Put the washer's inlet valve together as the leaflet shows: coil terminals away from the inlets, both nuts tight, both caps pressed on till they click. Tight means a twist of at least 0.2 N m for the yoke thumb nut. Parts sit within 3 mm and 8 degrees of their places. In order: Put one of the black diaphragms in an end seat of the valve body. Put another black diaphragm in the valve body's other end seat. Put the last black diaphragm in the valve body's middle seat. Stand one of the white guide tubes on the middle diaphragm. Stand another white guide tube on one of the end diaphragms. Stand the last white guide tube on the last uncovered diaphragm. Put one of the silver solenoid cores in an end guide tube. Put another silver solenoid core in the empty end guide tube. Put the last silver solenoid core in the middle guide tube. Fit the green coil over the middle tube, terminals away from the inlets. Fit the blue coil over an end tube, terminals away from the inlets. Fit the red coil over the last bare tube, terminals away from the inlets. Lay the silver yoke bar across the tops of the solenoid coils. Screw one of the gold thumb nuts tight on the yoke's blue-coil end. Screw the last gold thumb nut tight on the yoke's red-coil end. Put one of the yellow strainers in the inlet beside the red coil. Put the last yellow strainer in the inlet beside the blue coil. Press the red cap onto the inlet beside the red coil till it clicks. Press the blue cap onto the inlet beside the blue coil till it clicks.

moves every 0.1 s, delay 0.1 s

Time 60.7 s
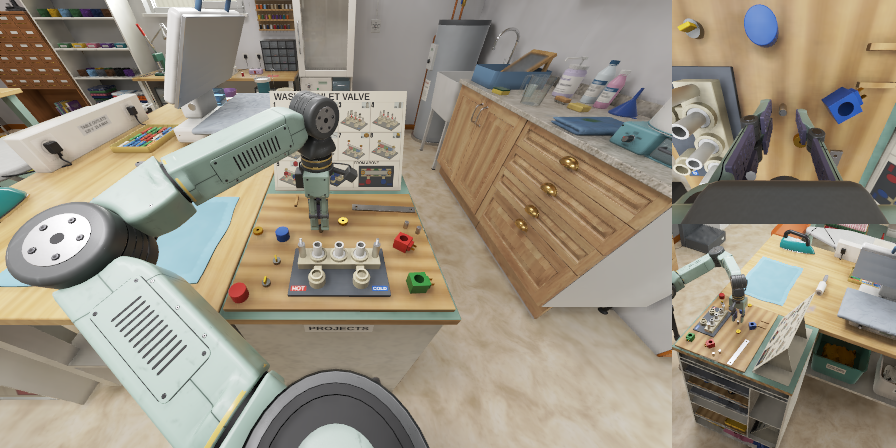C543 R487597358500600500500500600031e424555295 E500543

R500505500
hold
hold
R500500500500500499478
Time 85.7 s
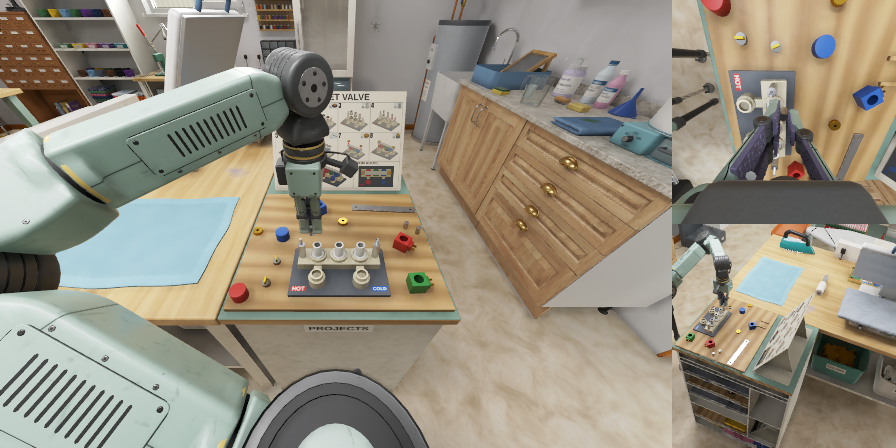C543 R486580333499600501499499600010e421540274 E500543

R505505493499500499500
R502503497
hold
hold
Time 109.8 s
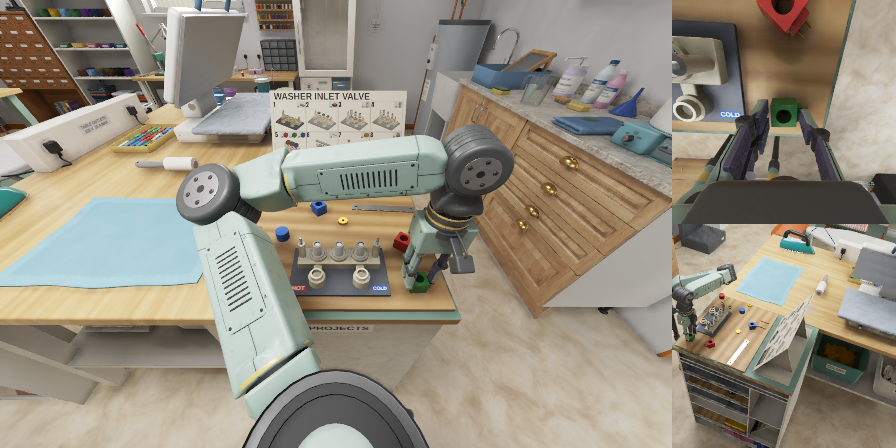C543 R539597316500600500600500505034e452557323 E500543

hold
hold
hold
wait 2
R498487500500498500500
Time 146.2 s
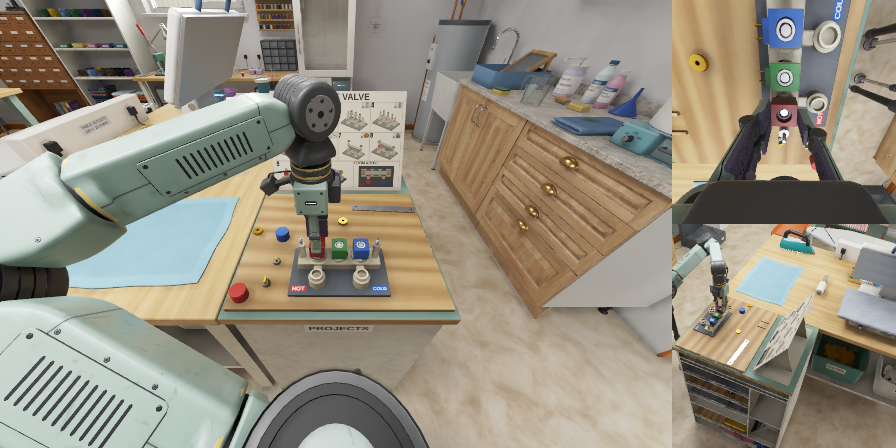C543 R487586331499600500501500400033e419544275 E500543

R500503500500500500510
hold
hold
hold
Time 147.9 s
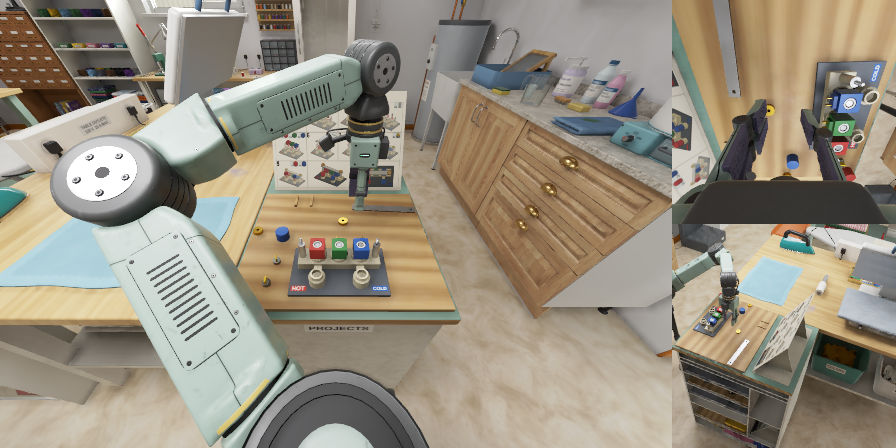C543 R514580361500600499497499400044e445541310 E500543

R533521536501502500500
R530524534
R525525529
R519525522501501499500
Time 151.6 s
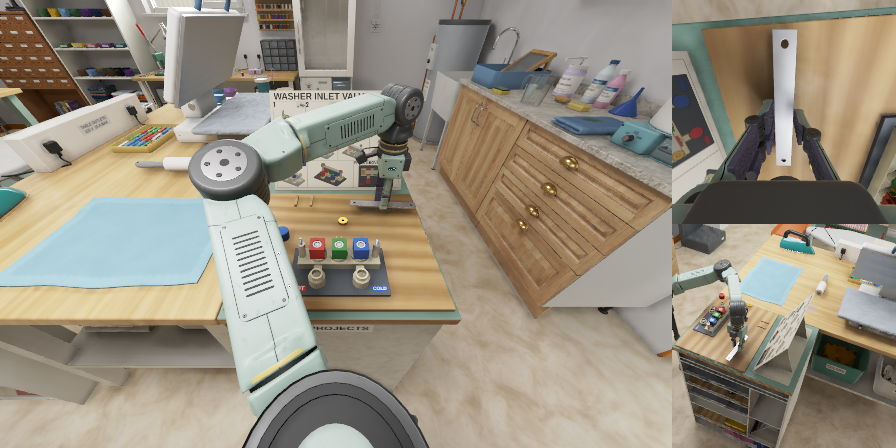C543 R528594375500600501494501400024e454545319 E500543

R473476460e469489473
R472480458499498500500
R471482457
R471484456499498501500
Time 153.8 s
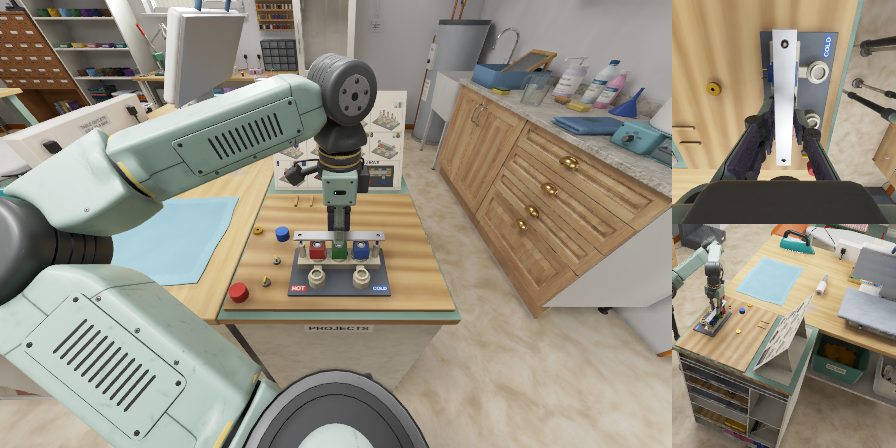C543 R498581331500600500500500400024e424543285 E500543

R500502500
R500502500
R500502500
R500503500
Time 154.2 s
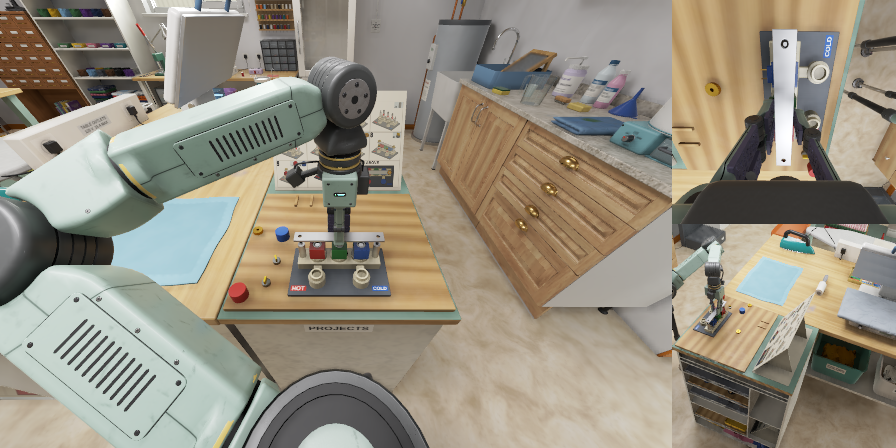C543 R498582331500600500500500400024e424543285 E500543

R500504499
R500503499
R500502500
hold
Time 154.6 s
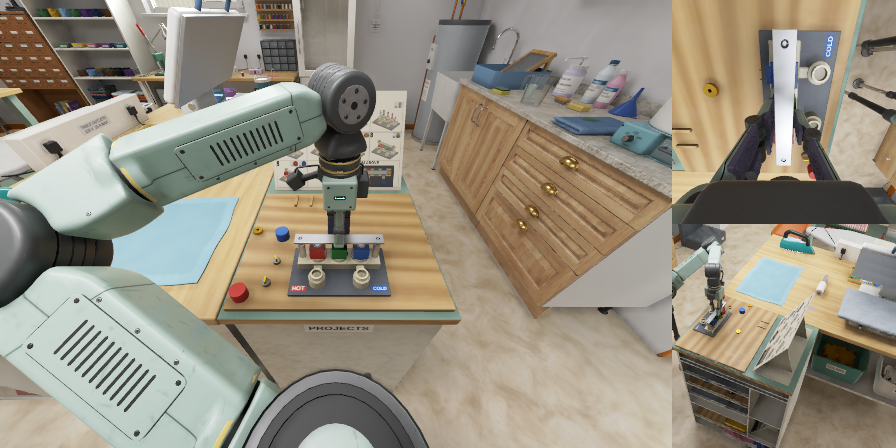C543 R498583331500600501501501400024e423544285 E500543

hold
hold
R500502499
R500505500
R500506500
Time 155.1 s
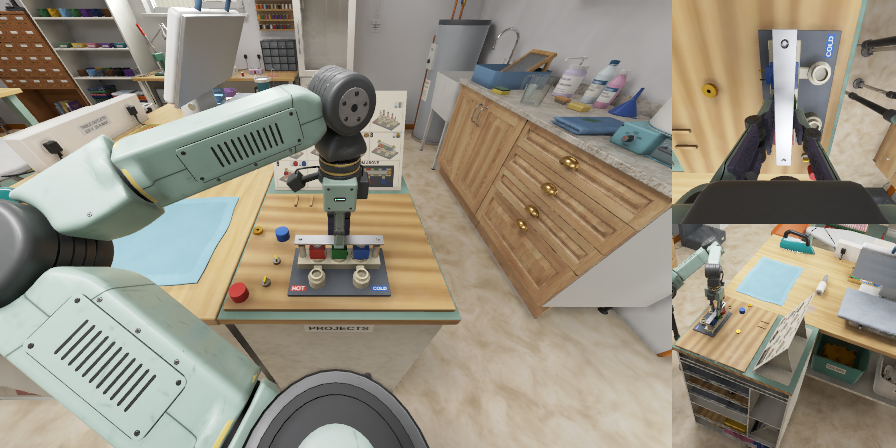C543 R498584331500600500500500400024e423544285 E500543

R500505500
R500503500
R500502500500500500513
R500501500
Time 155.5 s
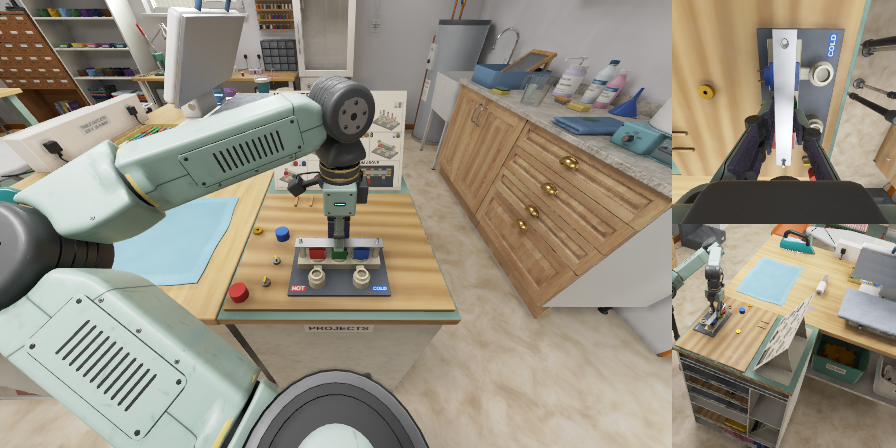C543 R498586331500600500500500400024e423545285 E500543

hold
hold
hold
hold
R500490505
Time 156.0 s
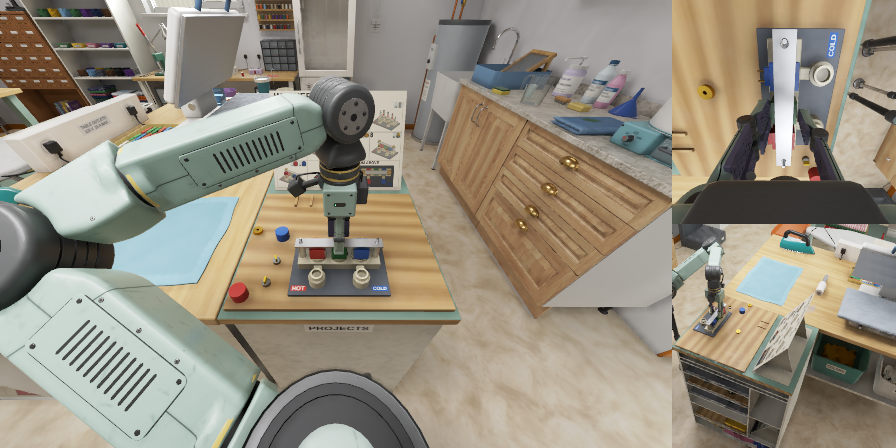C543 R498586331500600500500500400037e423545285 E500543

R501482512500501500508
R503485527500503500500e511497518
R504497540500504500500e514503527
R505510547500504500500e515507530
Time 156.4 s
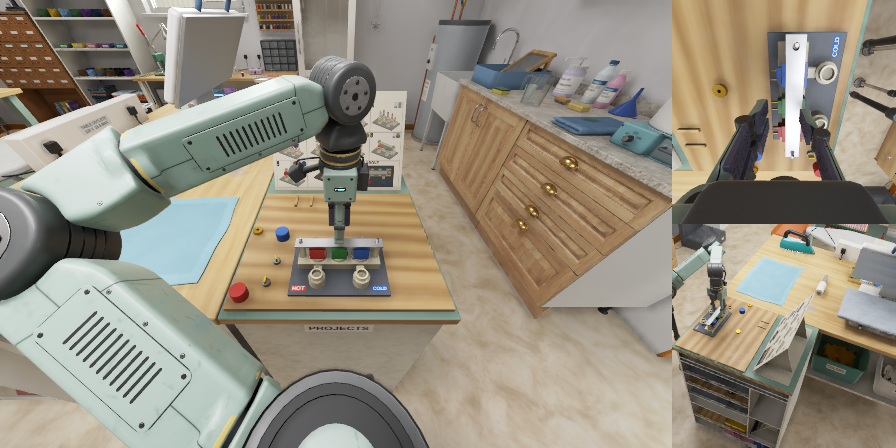C543 R499581341500600500497500400045e427544292 E500543

R504519546501505500500e514511529
R504523542501505500500
R503525537501504500500
R503524528
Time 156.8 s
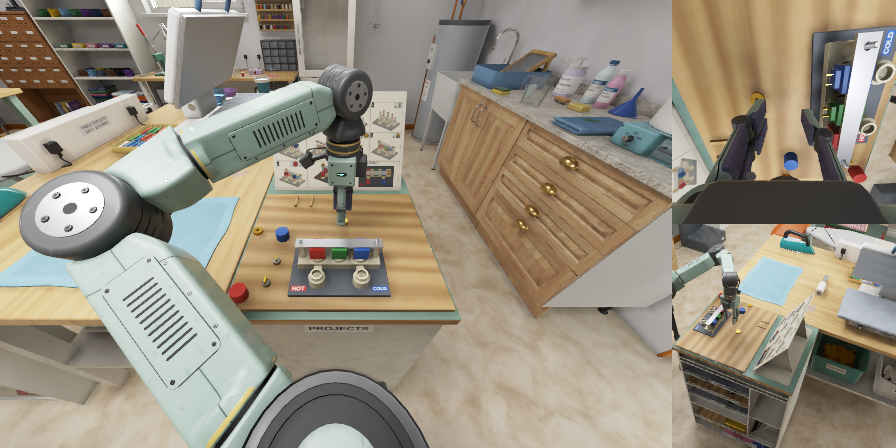C543 R501589357501600499491499400045e433549303 E500543

R502521520501502500500
R501515512
R500510506
hold
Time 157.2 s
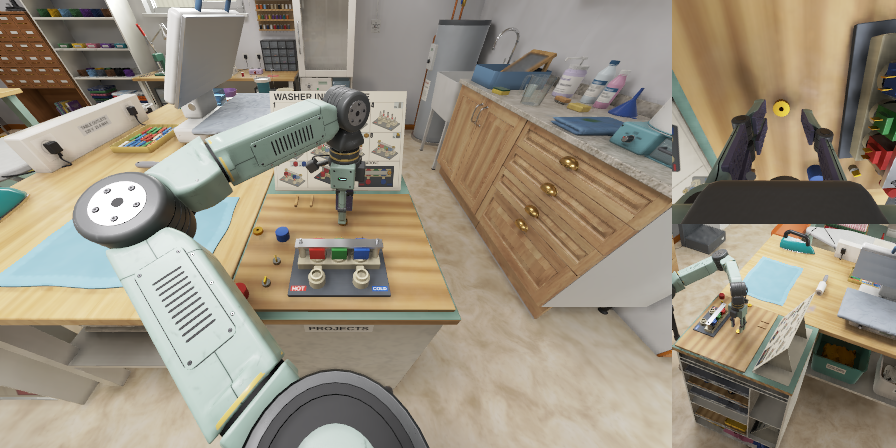C543 R501597365500600500489500401045e434552306 E500543

hold
hold
hold
hold
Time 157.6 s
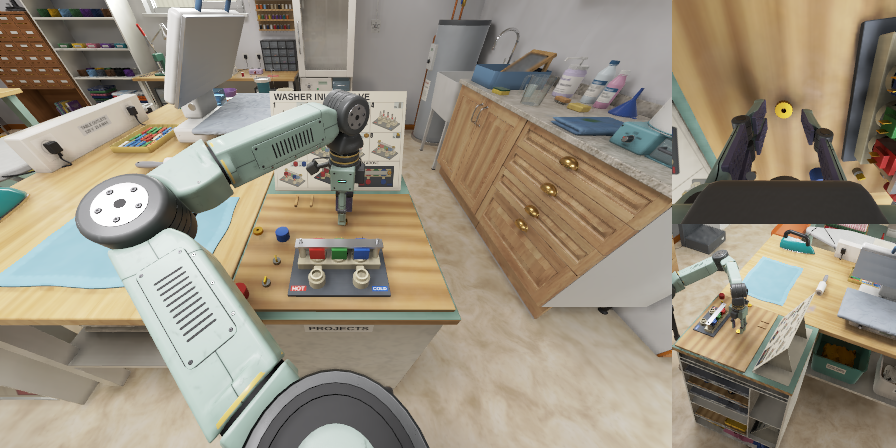C543 R501597365500600500489500401045e434552306 E500543

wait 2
R501504500
R501507500
R500510500
R500511500
R500509500
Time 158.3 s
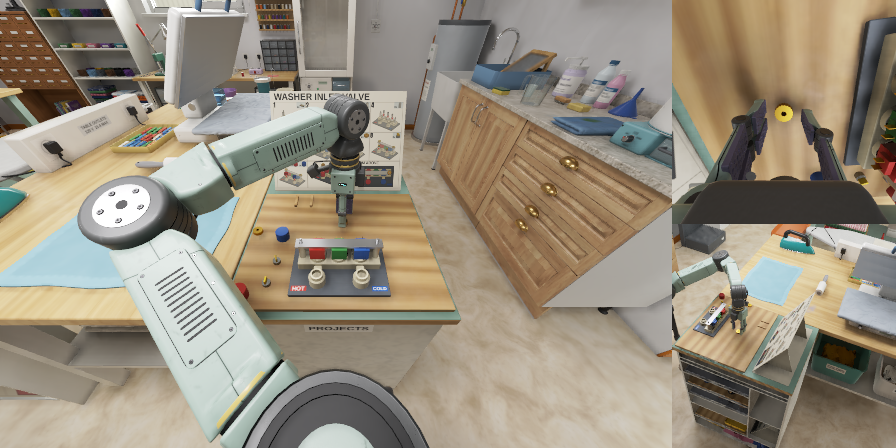C543 R502600365501600500489500401045e433554307 E500543

R500506500
hold
hold
R500500500500500500460
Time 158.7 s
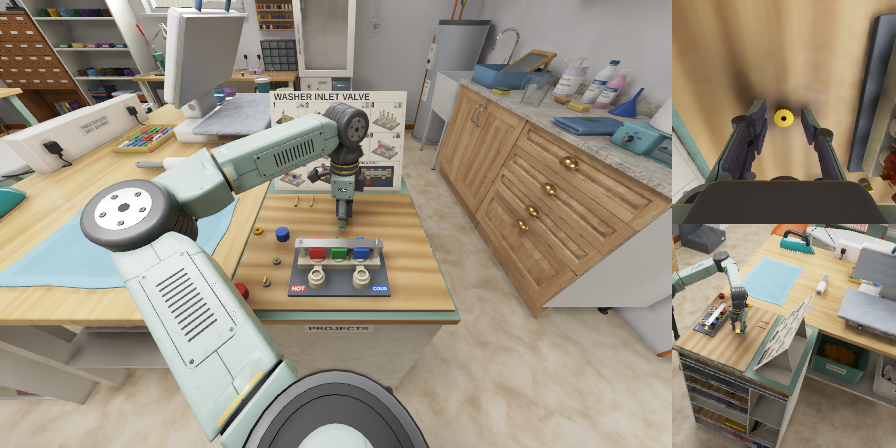C543 R502603365500600500489500401045e433554307 E500543

R500500500500500500460
R500500500500500500460
R500500500500500500462
hold
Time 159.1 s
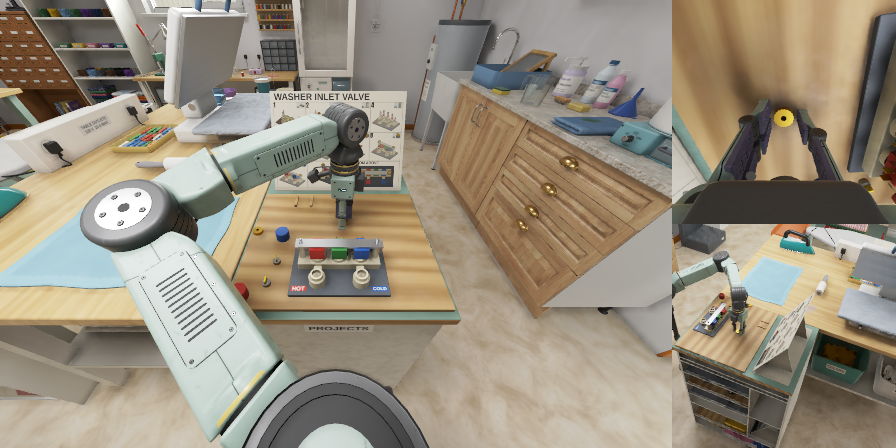C543 R502603365500600500489500401025e433554307 E500543

hold
hold
hold
hold
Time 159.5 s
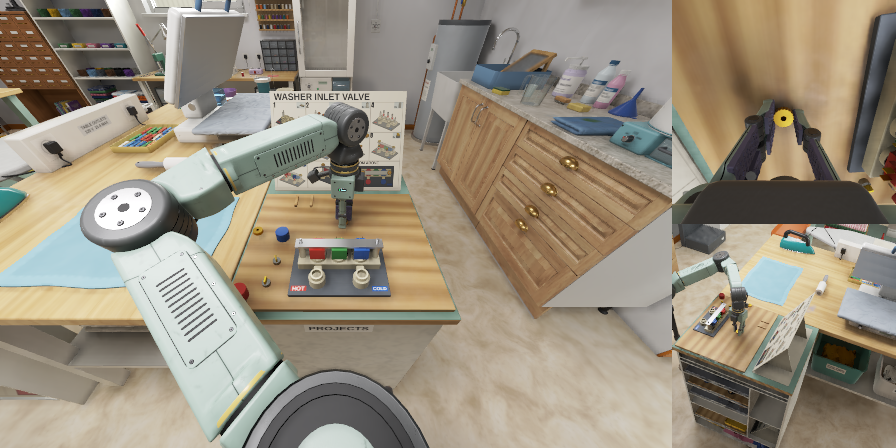C543 R502603365500600500489500401024e433554307 E500543

hold
R502488497
R504475492
R509465481
R515463469e503481492
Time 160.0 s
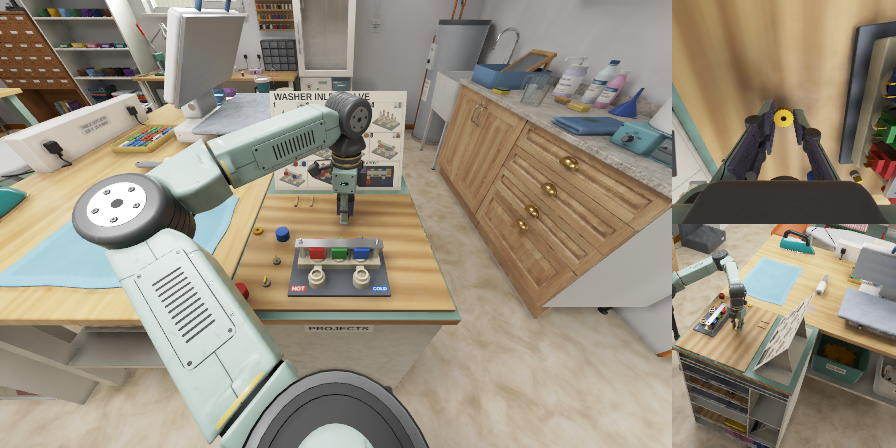C543 R503594361500600501489501401024e434550305 E500543

R519465461e503481491
R521470457e503481491
R522478456e504483492
R521484457e504485493
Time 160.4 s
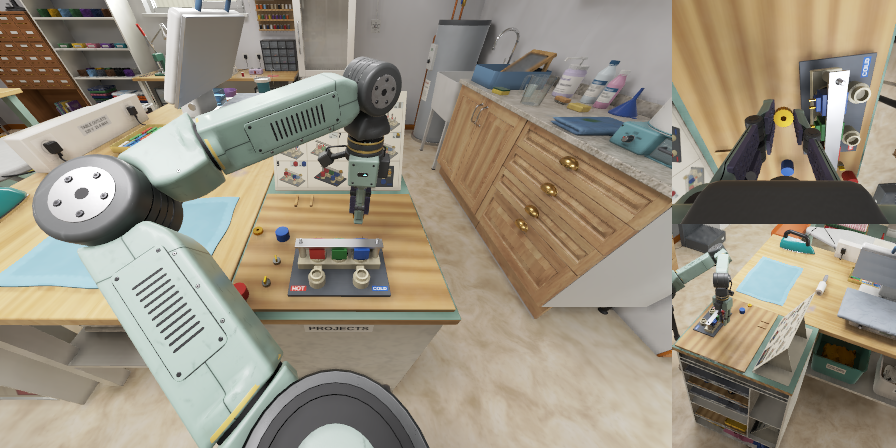C543 R513580342500600501489501401023e435541301 E500543

R517491465e503490495
R514496472
R509502482
R504505491
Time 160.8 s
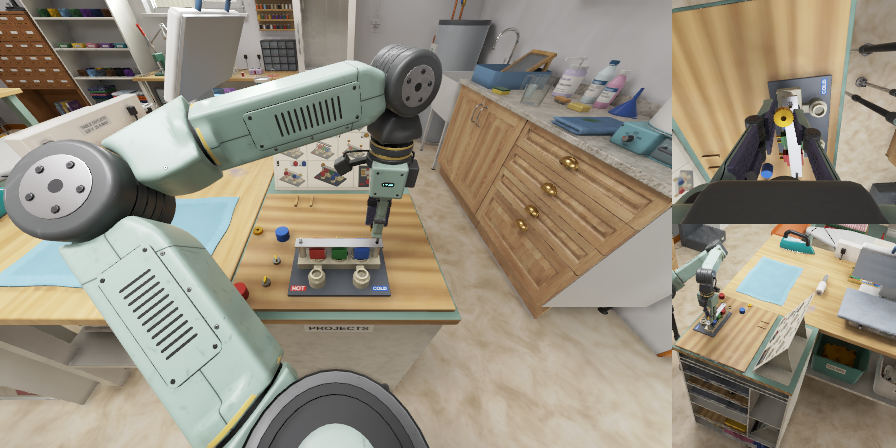C543 R518579332500600501488501401023e436538299 E500543

R501504497
hold
hold
R500500500
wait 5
R500501500
R500502500
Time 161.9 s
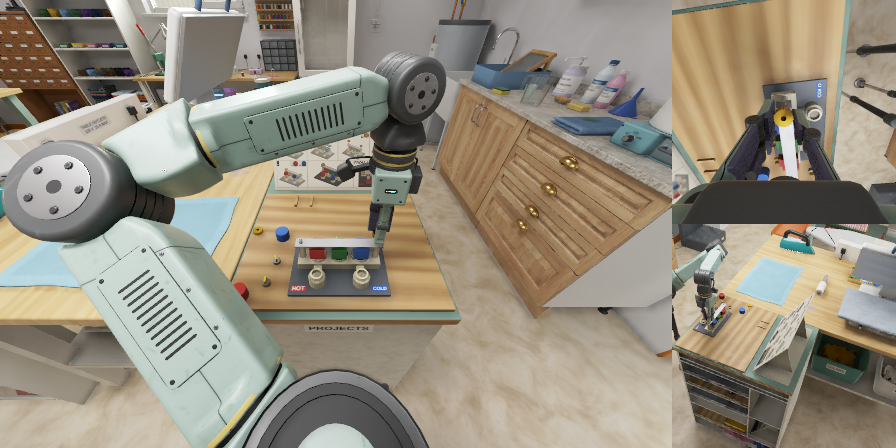C543 R518580331500600500489500401023e436538299 E500543

R500504500
R500505500
R500506500
R500507500
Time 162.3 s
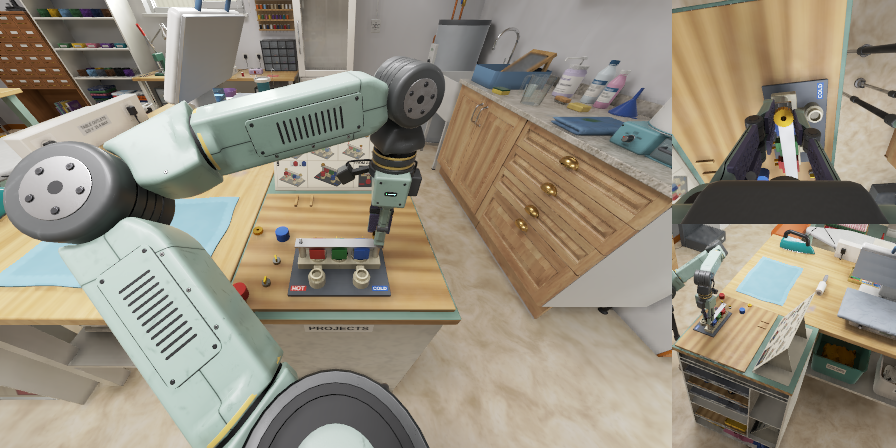C543 R519582331500600500489500401023e435539299 E500543

R500505500
hold
hold
R500501500500524500500
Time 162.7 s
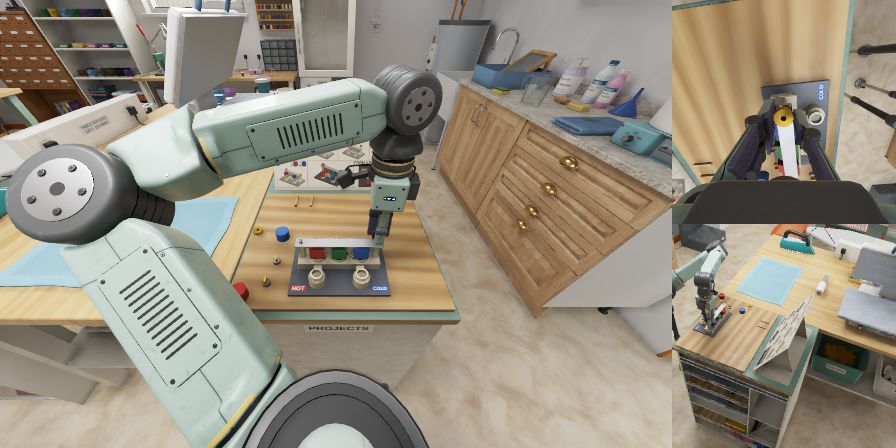C543 R519583331500600500489500401023e435539299 E500543

R500501500500547500500e500529521
R500501500500558500500
R500501500500558500500e501519513
R501501500500559500500e500506504
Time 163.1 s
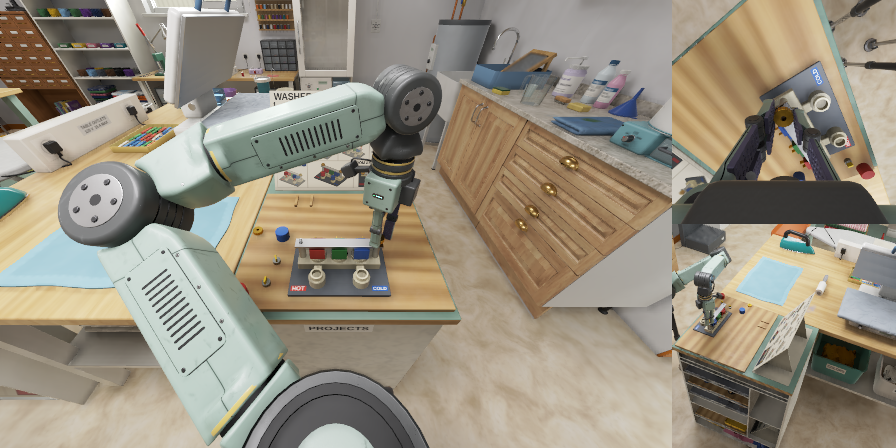C543 R518583331500600500431500427023e436549307 E500543

R501501500500559500500e499499499
R501501500500558500500e500502501
R501501500500559500500e500502501
R501501500500558500500e500501501
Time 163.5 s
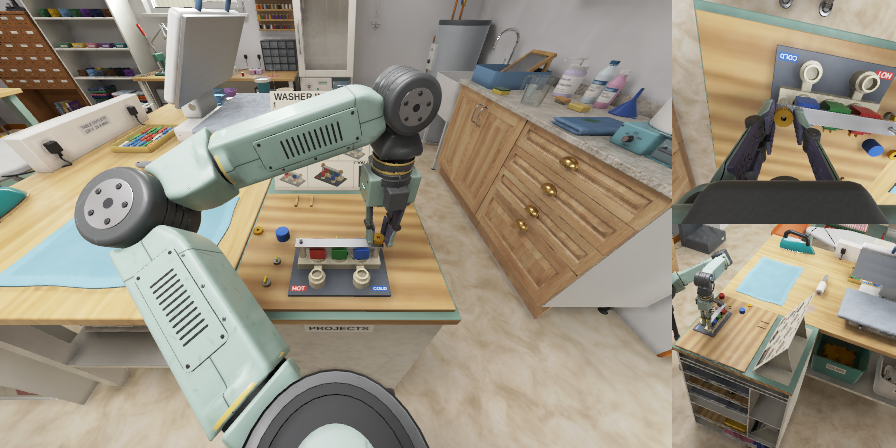C543 R518583331500600500400500504023e436550307 E500543

R501501499500559500500e500497499
R501501499499560500500e500501501
R501501499499558500500e501501501
R501500499500558500500e500498499
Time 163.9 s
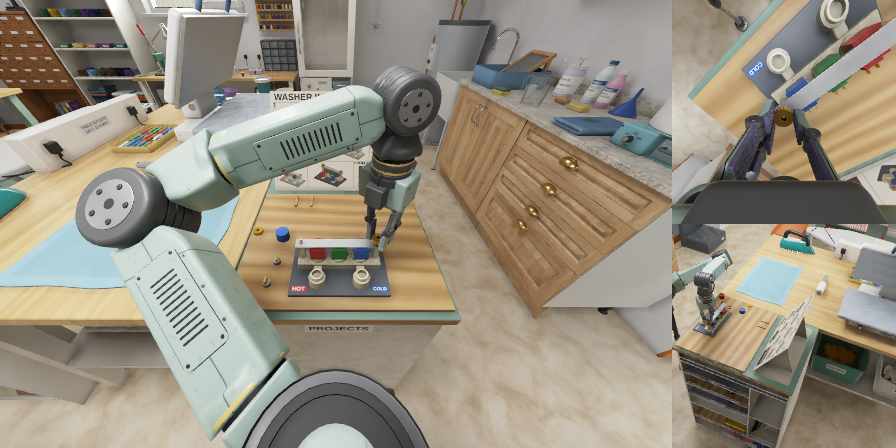C543 R518583331500600500438500578023e436550307 E500543

R501500499500558500500e500498499
R501500499500558500500e501502502
R500500499500559500500e501502502
R500500499500559500500e500498499
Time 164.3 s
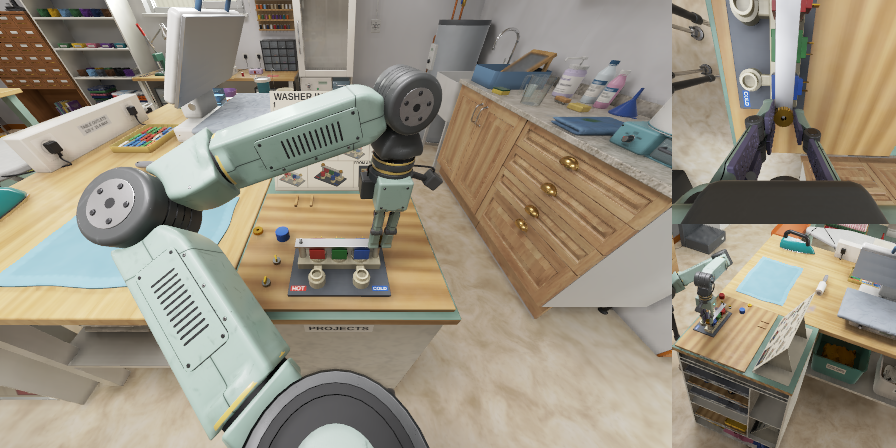C543 R518583331500600500517500599023e436550307 E500543

R500500499500559500500e500497498
R500500499500559500500e502502502
R500500499500559501500e501502502
R500500499500559501500e500498499
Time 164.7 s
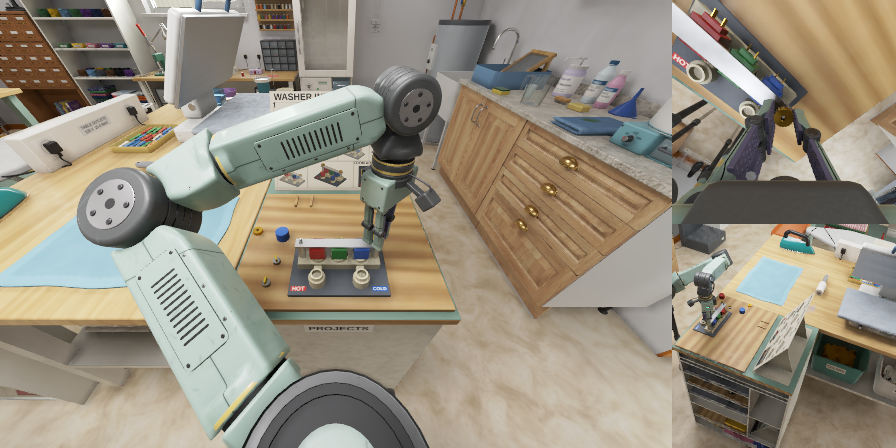C543 R519584331500600500586500552023e436550307 E500543

R500500499500559500500e500497498
R500500499500559500500e499498498
R500500499500560500500e500502501
R500500500500558501500e500503502
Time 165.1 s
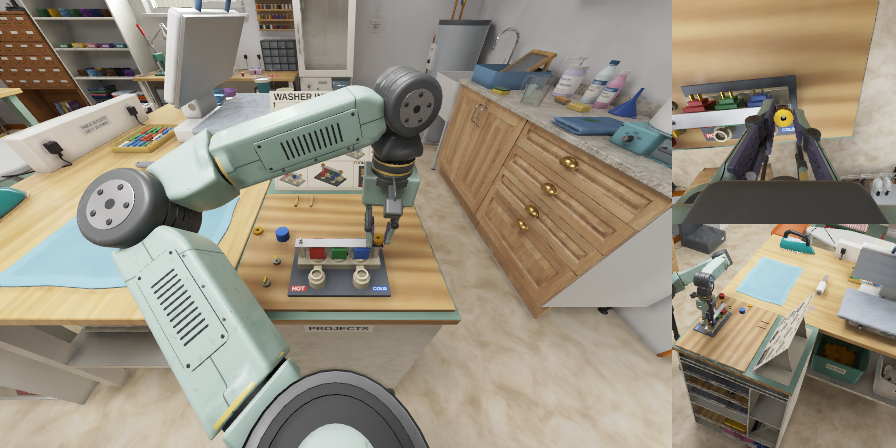C543 R519584331500600501595500470023e436550307 E500543

R500500500500555501500e502508506
R500500500500535500500
R500500500500514500500
hold
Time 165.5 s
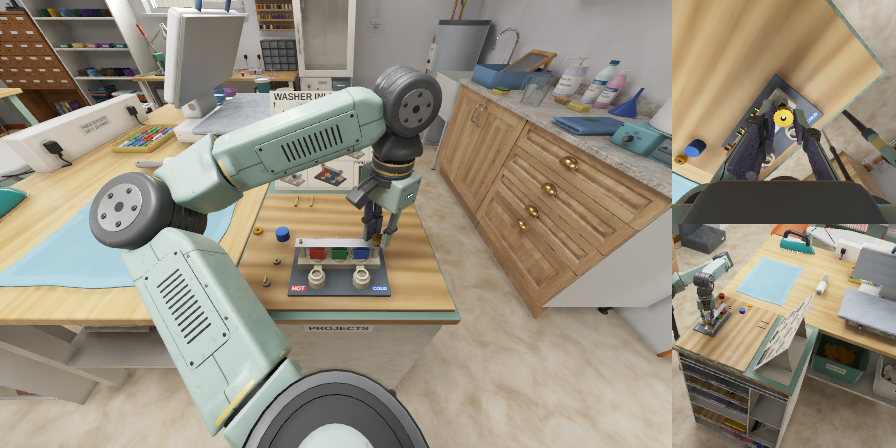C543 R519583331500600501559500419023e436553309 E500543

hold
R500500500500500500511
hold
hold
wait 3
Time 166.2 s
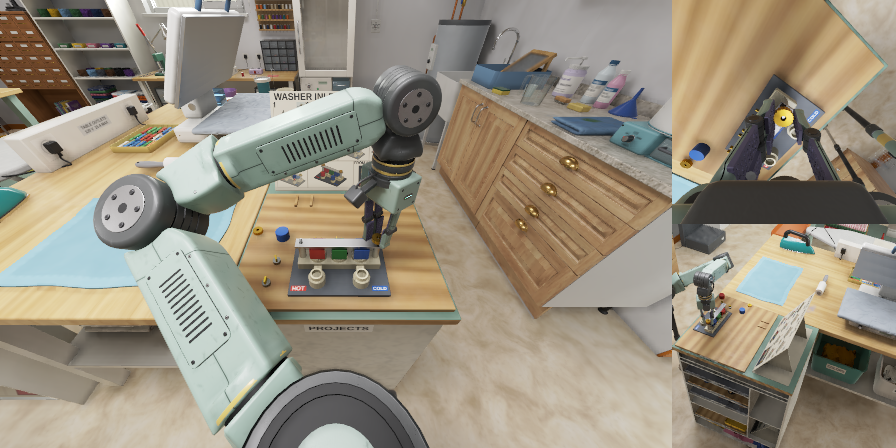C543 R519583331500600501558500419026e436553309 E500543

hold
hold
R500500500500496500500
R500500500500475500500e498484490
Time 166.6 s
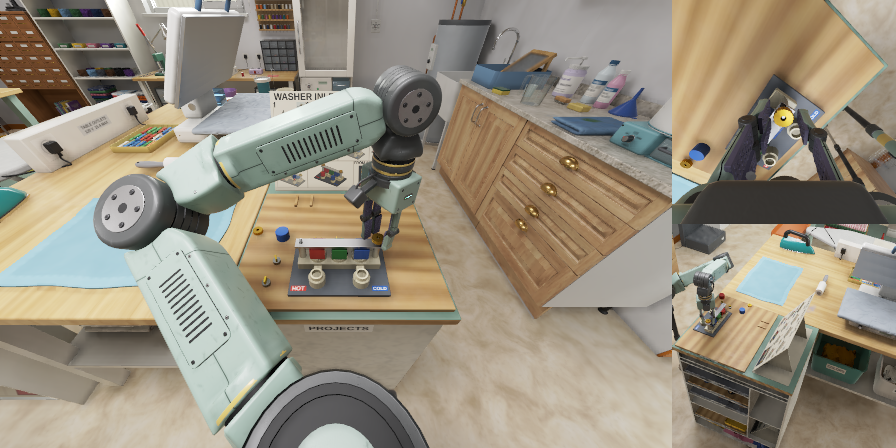C543 R519583331500600501560500420035e436553309 E500543

R500500500500453500500
R500500500500442500500e498465476
R500500500500439500500e500477484
R500499500500440500500e500493495
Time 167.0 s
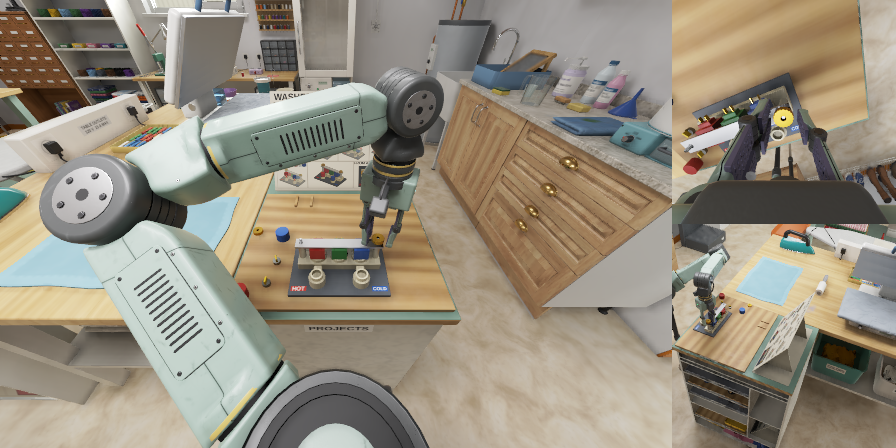C543 R519584331499600501599501483035e436541301 E500543

R500500500500439499500e500498498
R500500500500439499500e500498498
R500500500500439500500e500500500
R500500500500440500500e500503502
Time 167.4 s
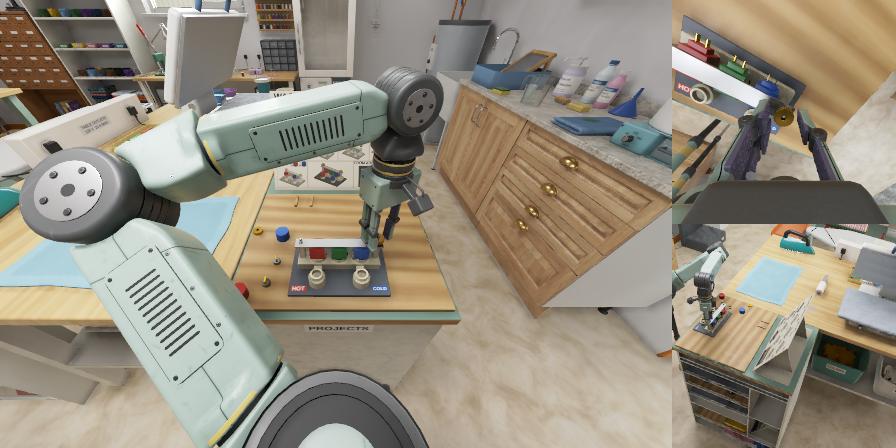C543 R519584331500600500576500565035e436541301 E500543

R500500500500438500500e500504503
R500500500500440500500e500500500
R500500500500440500500e500498499
R500500500500439500500e499500499
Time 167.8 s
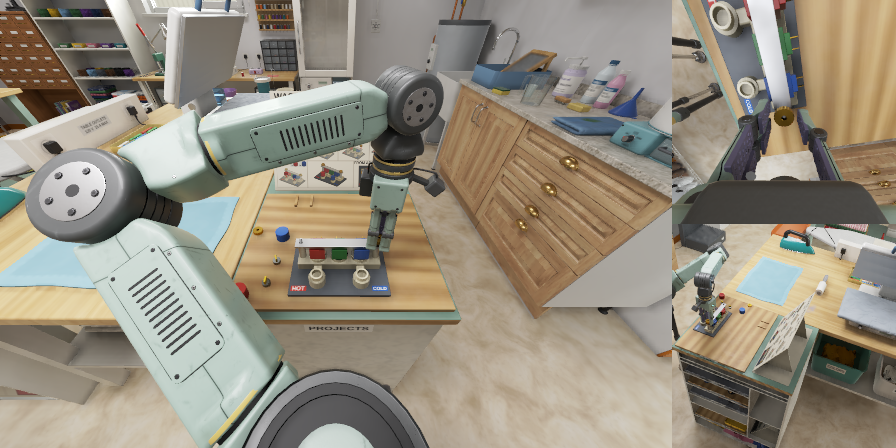C543 R519584331500600500497500600035e436541301 E500543

R500500500500440500500e499501500
R500500500500440500500e499500499
R500500500500439500500e499501500
R499500500500439500500e499502500
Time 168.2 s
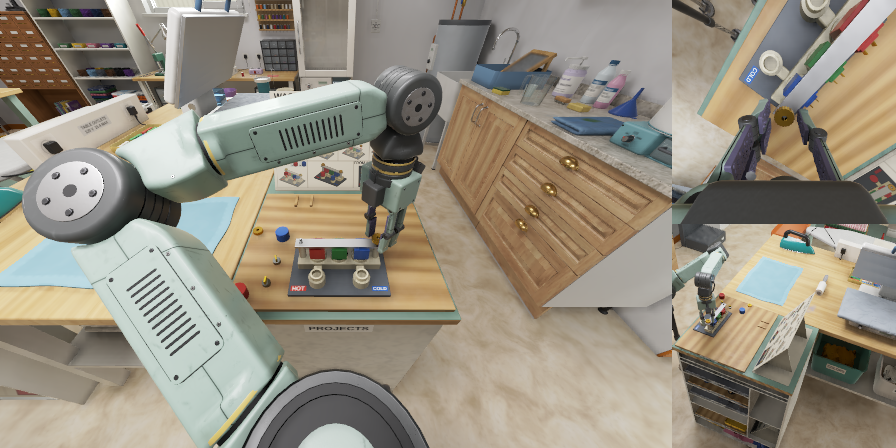C543 R519584331500600499421501562035e435541301 E500543

R500500500500439500500e499502500
R500500500500440500500e499499498
R500500500500440500500e500498499
R500500500500439500500e499500500
